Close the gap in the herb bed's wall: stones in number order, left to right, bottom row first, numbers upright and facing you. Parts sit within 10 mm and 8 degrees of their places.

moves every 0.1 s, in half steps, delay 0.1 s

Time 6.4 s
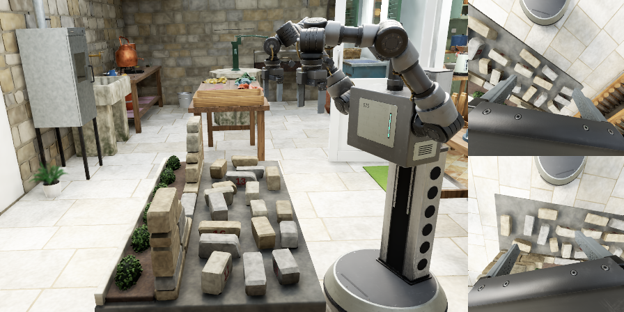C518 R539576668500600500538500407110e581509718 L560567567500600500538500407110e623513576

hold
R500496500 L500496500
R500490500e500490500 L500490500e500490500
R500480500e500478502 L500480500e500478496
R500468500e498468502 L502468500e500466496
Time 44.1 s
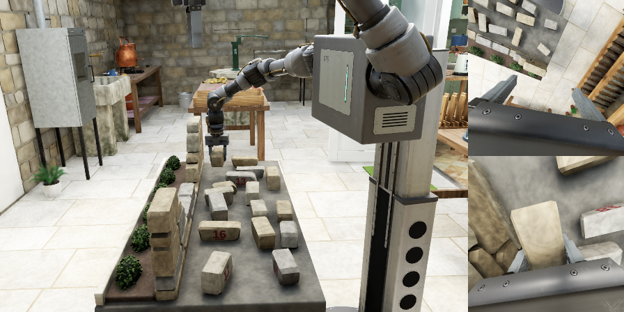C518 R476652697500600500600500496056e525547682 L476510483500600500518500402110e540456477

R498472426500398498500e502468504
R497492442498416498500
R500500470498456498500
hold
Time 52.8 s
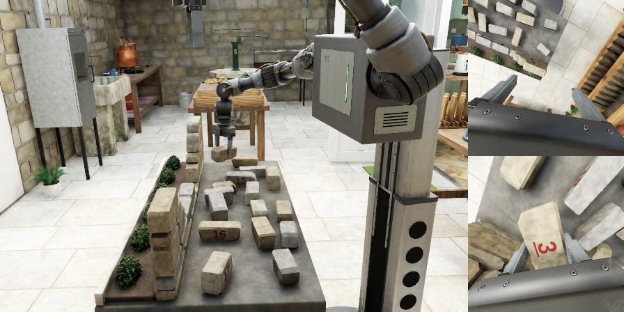C518 R482644699492600499571505430067e543554689 L476510483500600500518500402110e540455477

R496486506491558512500e519486513
R496486506489558511500e521486511
R496484508489558511500e519484511
R496486506487560511500e519482511
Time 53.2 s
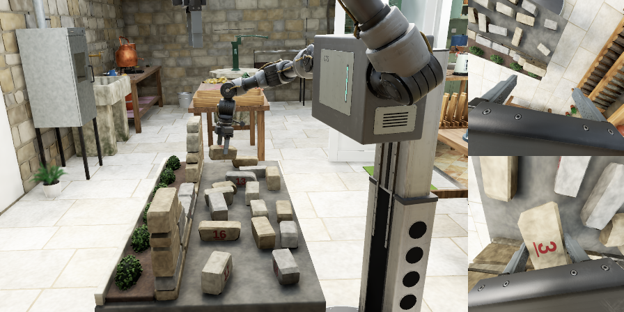C518 R481644701484599497536503407067e547552691 L476510483500600500518500402110e540456477

R494486506485560511500e513482511
R494486506485558511500e513484511
R494486508483558511500e518484509
R496486506481558511500e516488509
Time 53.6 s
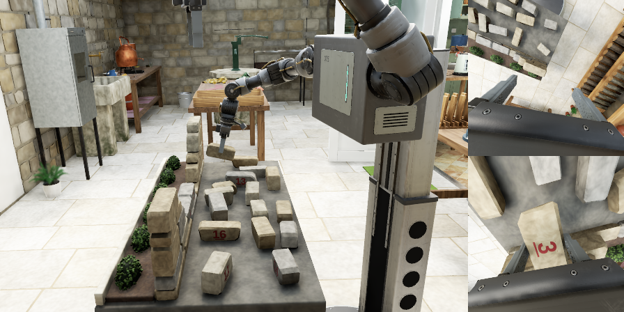C518 R479643702476597496499496400067e551550692 L476510483500600500518500402110e540456477

R496486506482558509500e514486507
R496486506482558509500e514488507
R494486506479556511500e516492507
R494486508477556511500e520500505
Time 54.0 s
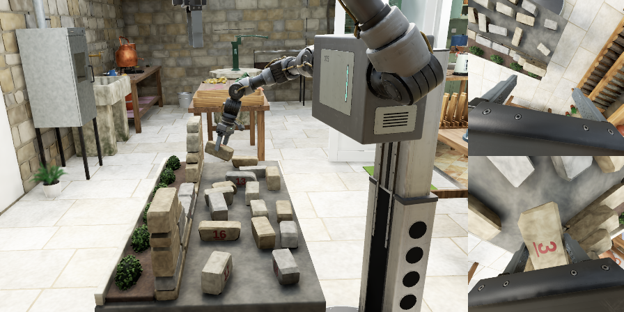C518 R478642704467594495455480413067e555548693 L476510483500600500518500402110e540456477

R496488508475554511500e518508505
R494490506475552513500e522518503
R494496504475546517500e532534500
R492504502475540525500
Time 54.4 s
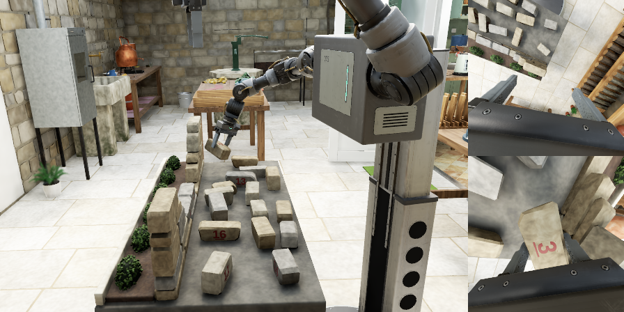C518 R477641706460591494430465437067e559550694 L476510483500600500518500402110e540456477

R494512500474534533500
R494518498474530541500
R494520498476524543500e558584471
R494522498476522543500e546584464
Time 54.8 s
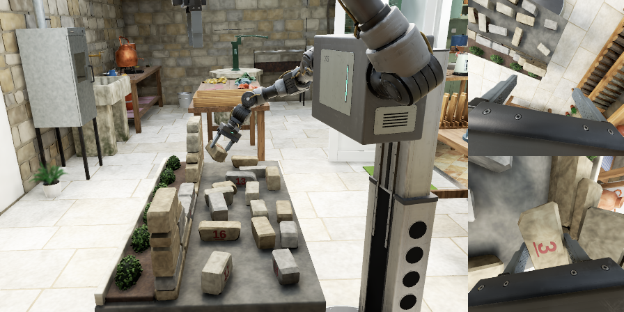C518 R475645706439579491426439470067e570564691 L476510483500600500518500402110e540456477

R494524498478516541500e530582458
R494530496480512539500e510578456
R494536496486506535500
R496544496492502534500
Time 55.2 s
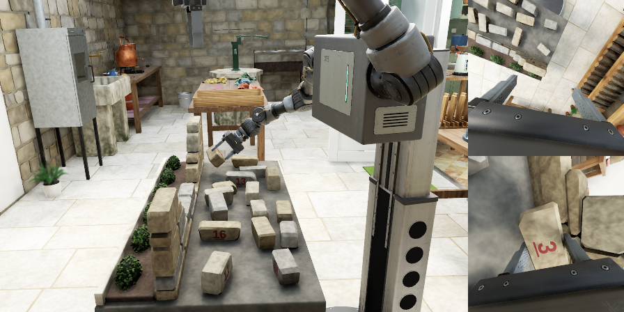C518 R473652706419557488444418490067e576581683 L476510483500600500518500402110e540456477

R498542496497500526500
R500528494
R500512496
R502504496
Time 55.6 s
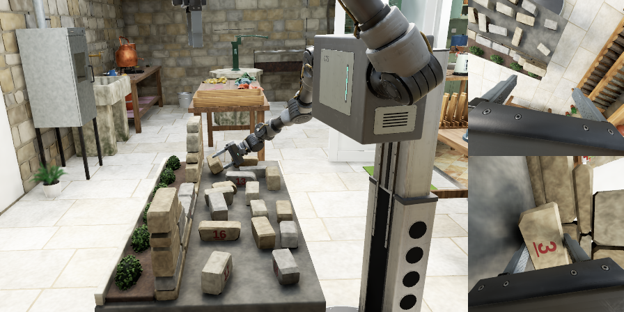C518 R472661706410543487458409494067e570591675 L476510483500600500518500402110e540456477

hold
R502494498
hold
hold
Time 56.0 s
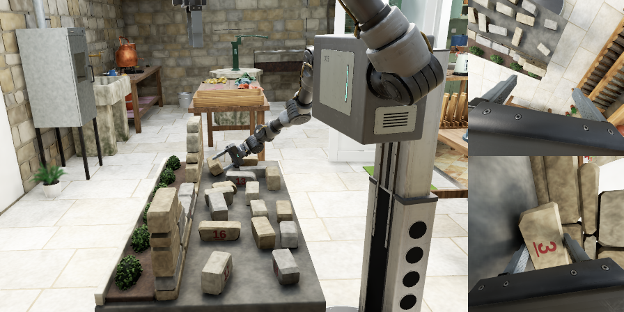C518 R472663706411543487458410494067e568591675 L476510483500600500518500402110e540456477

hold
R502494498500502504514
hold
hold
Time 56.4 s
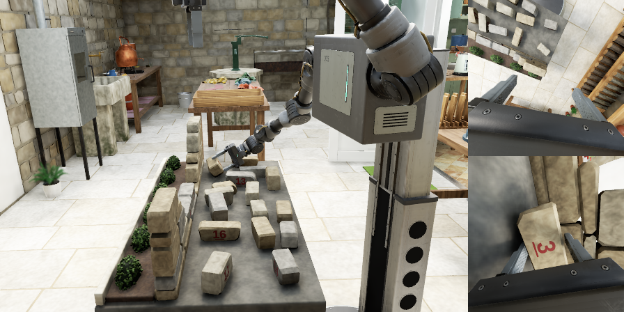C518 R472663706410542488459409494078e568591675 L476510483500600500518500402110e540456477

R504504496
hold
hold
R504500500
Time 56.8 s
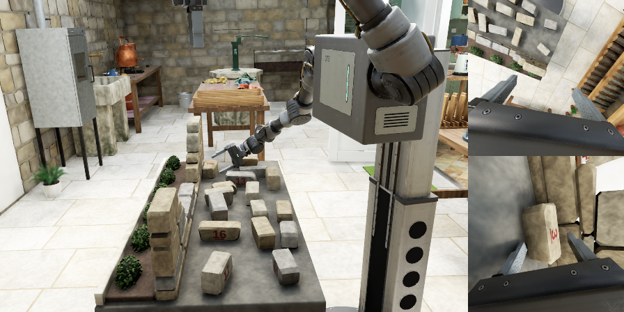C518 R472663706410541488459409494081e568592674 L476510483500600500518500402110e539456477

R514498501
R524496501
R530498502
R532498504
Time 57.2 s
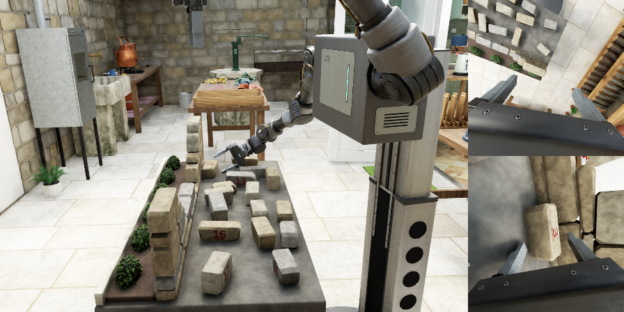C518 R475662706410541488459409494081e571592675 L476510483500600500518500402110e539456477

R532496504
R532494506
R532492504
R532490504
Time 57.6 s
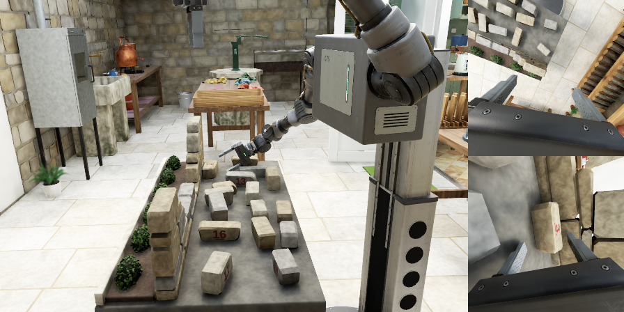C518 R482662707410541488459409494081e577591675 L476510483500600500518500402110e539456477

R530488504
R526488503
hold
R504498500
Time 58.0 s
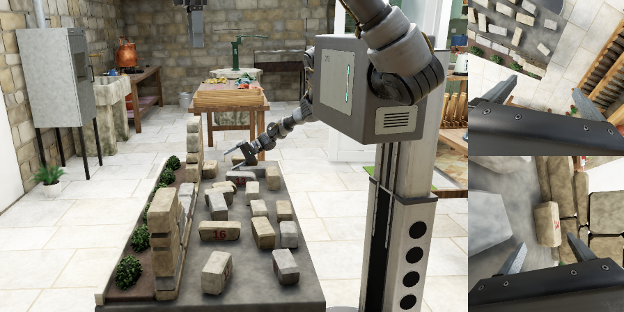C518 R488659708410541488459409494081e584589676 L476510483500600500518500402110e539456477

hold
hold
R496484500501500488500
R494466500503500478500
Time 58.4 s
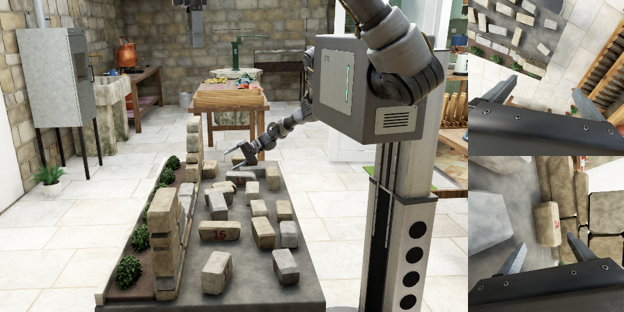C518 R488659708410542488458409494081e584589676 L476510483500600500518500402110e540456477

R490454499503498472500
R492454498504500470500e506434542
R488450497504500468500
R490452497504500468500
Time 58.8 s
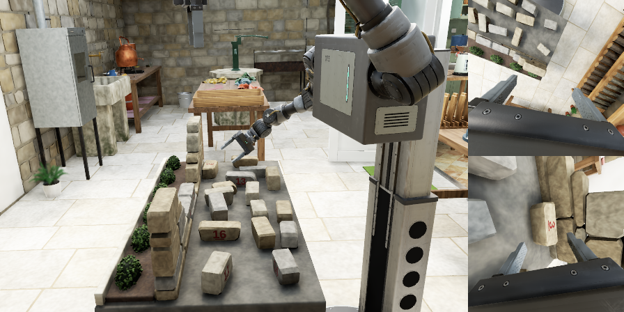C518 R486650708420560489441420492081e587579683 L476510483500600500518500402110e540456477

R488448499506500468500
R490450497506500466500
R490456497504498466500
R490468497504498466500
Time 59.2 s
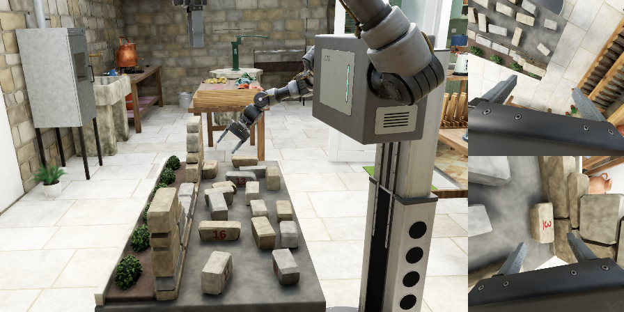C518 R484640707436577492424436489081e583564691 L476510483500600500518500402110e539456477

R490480497504500464500e431456514
R490490497504500464500
R490494497504500466500
R492496500504500468500e414446502
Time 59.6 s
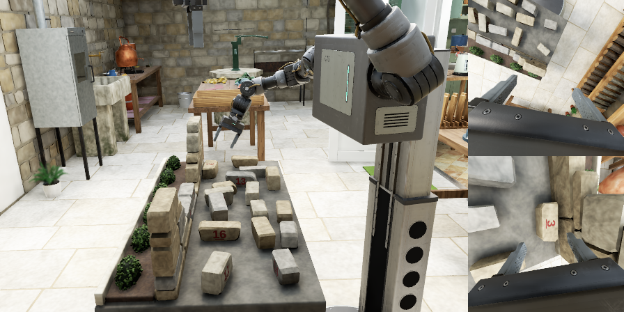C518 R481637707457590494411457488081e569554694 L476510483500600500518500402110e540456477

R494496500503500472500e428462494
R498494502503500478500
R500496504503500482500
R500496502503500482500
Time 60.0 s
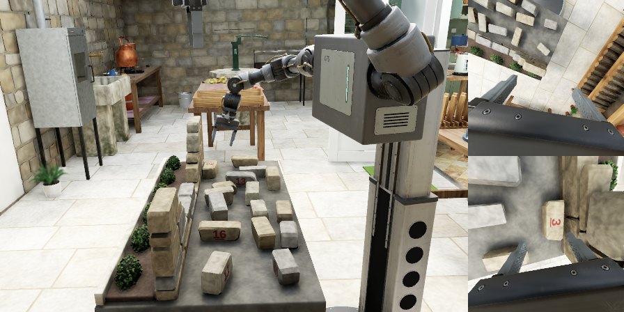C518 R481636707474597496404474487081e554546694 L476510483500600500518500402110e540456477

R496498500503500480500
R492496498503500476500
R490496493503500474500
R490496491503498474500e416502466
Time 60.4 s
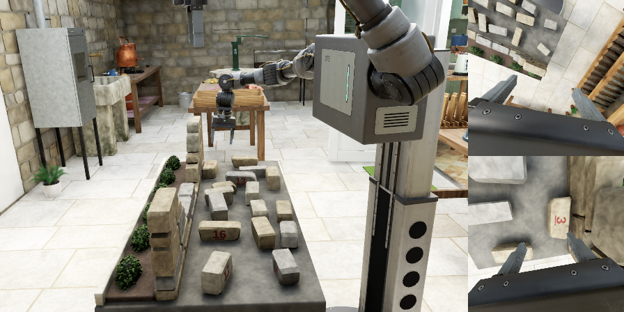C518 R480635708489599498401489487081e544553689 L476510483500600500518500402110e540456477

R494494496503498480500e433486475
hold
R500496500
hold
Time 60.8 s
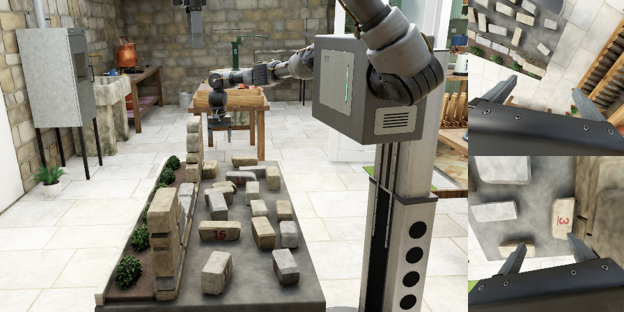C518 R479635707500600500401500486081e532552684 L476510483500600500518500402110e540456477

hold
R500504502500470500529
R502506504500440502500
R502508506500422504500
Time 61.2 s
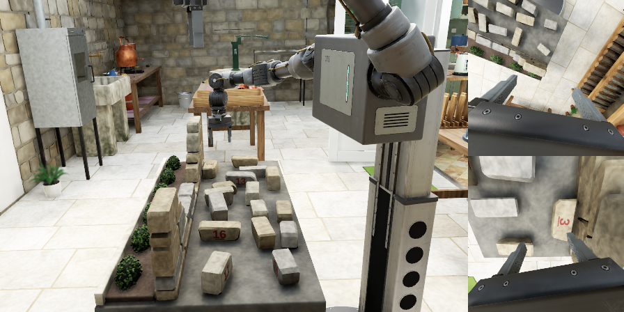C518 R479635707500600500402500479081e532552684 L476510483500600500518500402110e540456477

R504506508502416504500
R506508508502412504500
R506508508502410504500
R504508508504408504500
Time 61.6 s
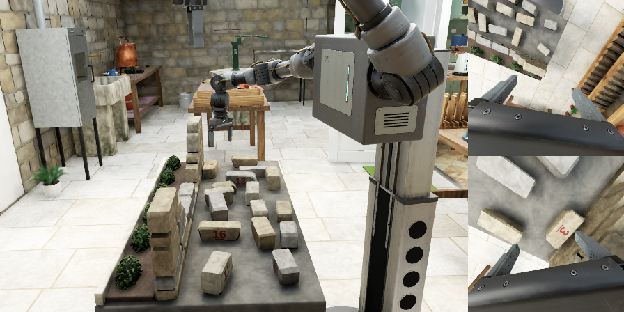C518 R480637709497600500436498423110e534551685 L476510483500600500518500402110e540456477

R504508508504404504500
R504508508506404502500
R503508510506404504500
R503508510506402504500
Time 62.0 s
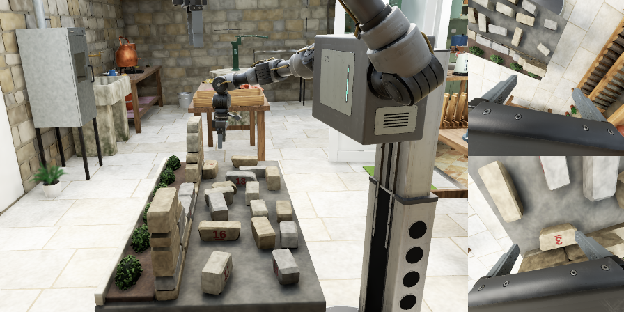C518 R481639711495600500498500400110e536550687 L476510483500600500518500402110e540456477

R503510510506402502500
R499514510508406504500
R493522512508410506500
R487532515508418506500
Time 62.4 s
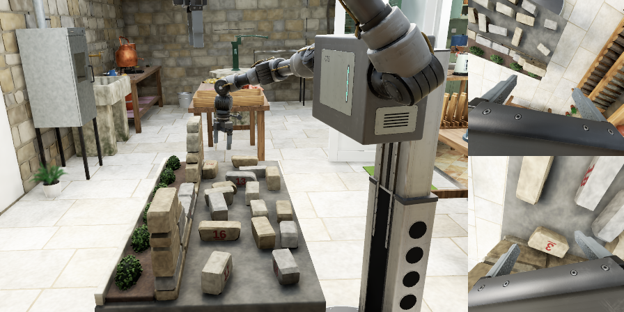C518 R481641713492600500561505421110e537549687 L476510483500600500518500402110e540456477

R479538517510426507500
R475544519510432507500
R473546519510436507500
R475546519510438507500
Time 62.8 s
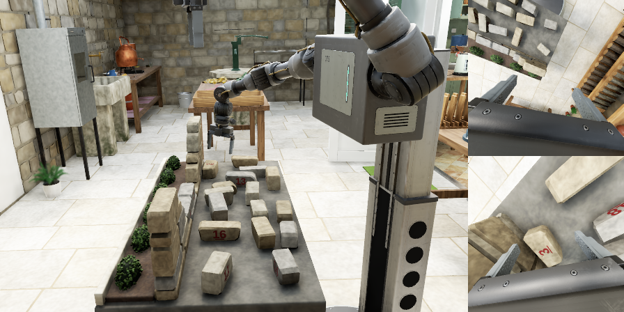C518 R477650717487599500592512463110e532554684 L476510483500600500518500402110e540456477

R477540519510444507500e435540441
R483522513508466504500e456528458
R492506506504486502500e483512483
Re498502498
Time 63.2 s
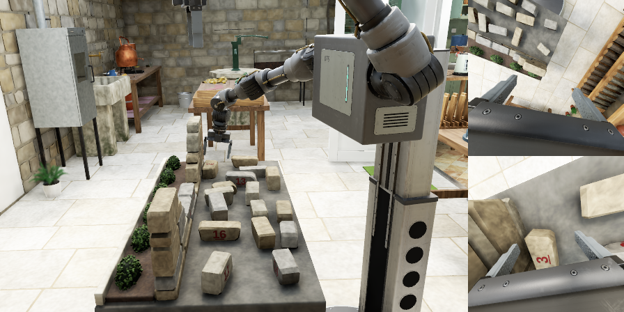C518 R472656719483599501598517494110e520561673 L476510483500600500518500402110e540456477

hold
hold
hold
hold
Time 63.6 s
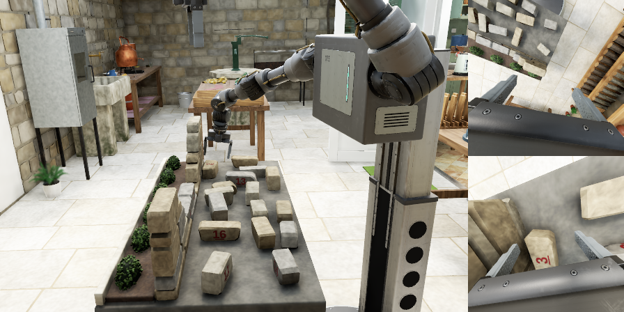C518 R473656720483599501598517495110e520562673 L476510483500600500518500402110e540456477

hold
hold
hold
R498516498
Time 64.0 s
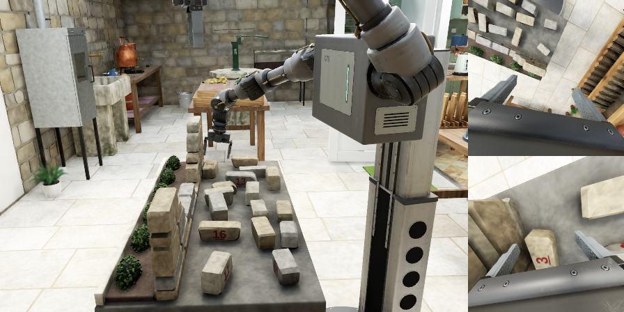C518 R473656720483599501598517495110e520562673 L476510483500600500518500402110e540456477

R494532496
R490536493
R492530500
R494526502
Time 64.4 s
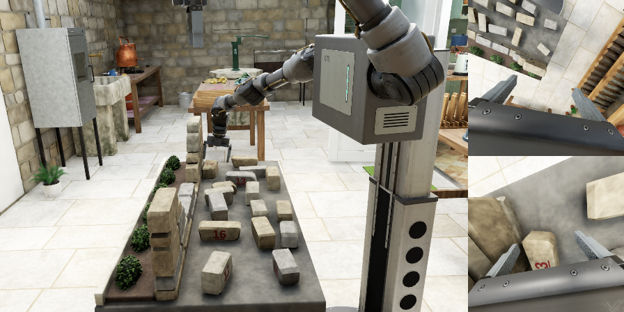C518 R471662719483599501598517494110e518567669 L476510483500600500518500402110e540456477

R498520502
R498514500
R498510500
R500504498500502500500e503490510
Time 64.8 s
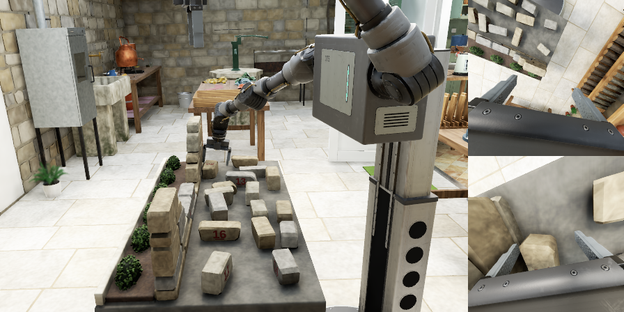C518 R471666719483599501598517494110e518572666 L476510483500600500518500402110e540456477

R506502496500506500500
R512500495500510500500
R516498491500512496500
R523498487500514494500
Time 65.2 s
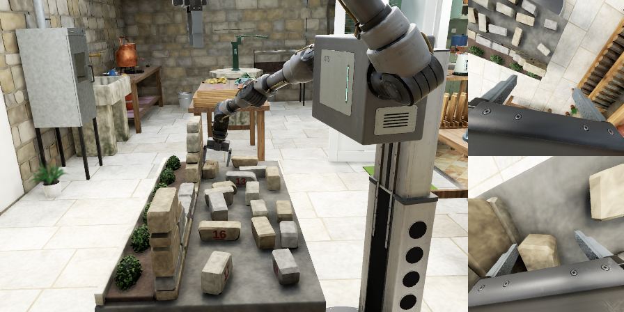C518 R472666718483599502598517490110e519569669 L476510483500600500518500402110e540456477

R525498483498516494500
R525498483498518494500
R525500485498516494500
R523500487498514494500
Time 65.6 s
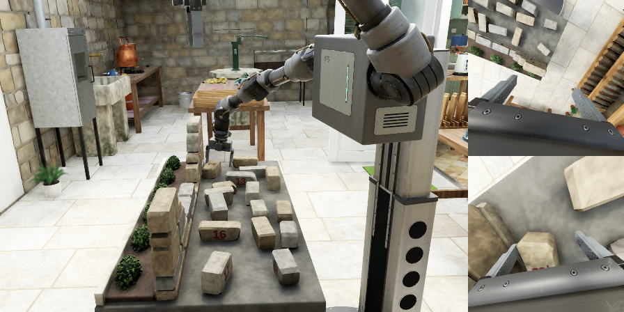C518 R476666715487599503597513478110e523563675 L476510483500600500518500402110e540456477

R519500489498510496500
hold
hold
R504500498500500498500
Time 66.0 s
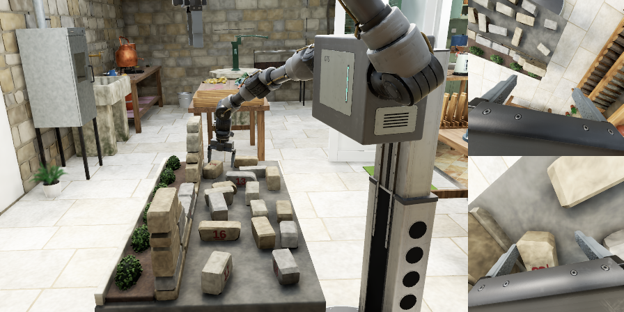C518 R478666714489599503595512472110e526561678 L476510483500600500518500402110e540456477

hold
hold
R500504496498502494500
R494504492496504492500e458534454
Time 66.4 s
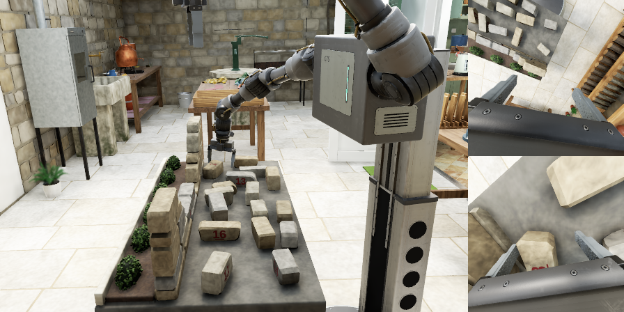C518 R478666714490599503595511472110e526561678 L476510483500600500518500402110e540456477

R489504475495506488500e445536441
R488502461495508486500
R482498453497506488500
R484498453498506492500
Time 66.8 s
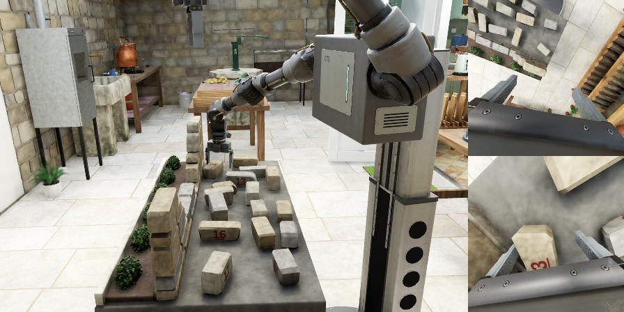C518 R476667709498600500594502467110e517566668 L476510483500600500518500402110e540456477

R488498463
R493500480500500498460
R497500490500500498460
R496500494500500500460
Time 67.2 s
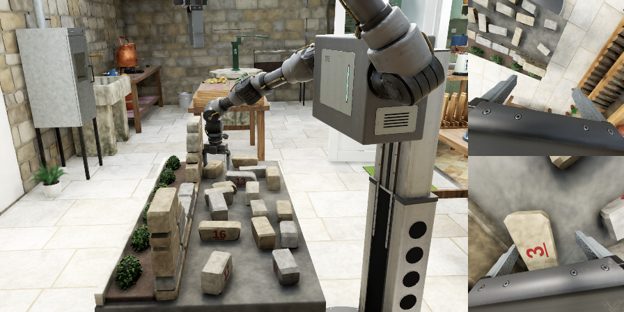C518 R474666703501600500594499466110e514565666 L476510483500600500518500402110e540456477

R500500498500500500460
R504498498498500500468
R506498496
hold
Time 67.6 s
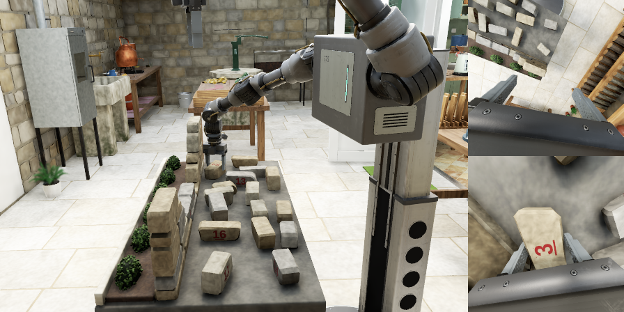C518 R473667702500600499594499466070e514565666 L476510483500600500518500402110e540456477

hold
R504500498500500498500
hold
hold
R510498499502498502500
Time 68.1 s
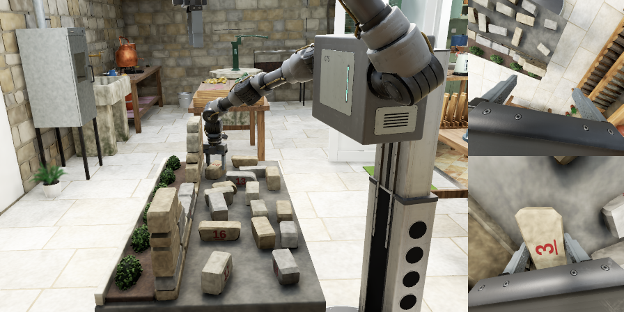C518 R473666702500600499594500466067e514565666 L476510483500600500518500402110e540456477

R508490502504494508500
R504482506507486518500
R499474510509482528500
R502472508510478537500
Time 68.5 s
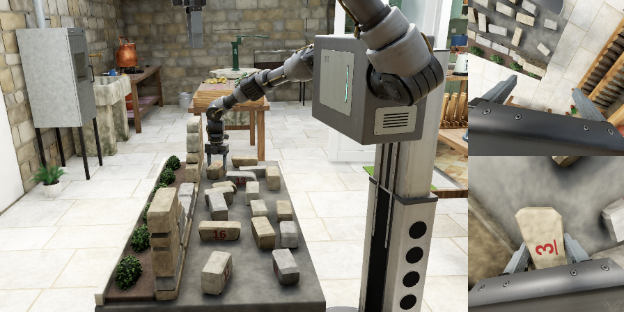C518 R474666702497600501595503468067e522561675 L476510483500600500518500402110e540456477

R504472504510476541500
R506476500508474542500
R504478500506474542500
R506482500506474542500
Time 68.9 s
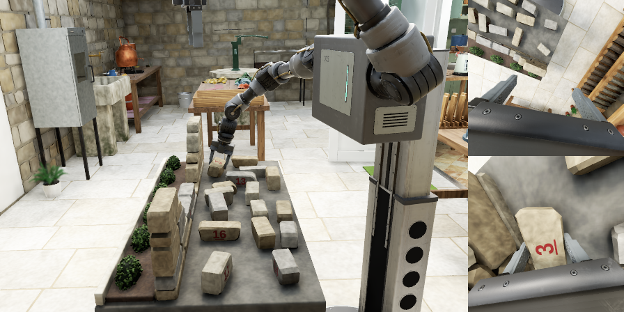C518 R474664703468595505594532487067e540553688 L476510483500600500518500402110e540456477

R504484500504474542500
R506484500502474544500
R506484502500476544500
R506488500500478544500
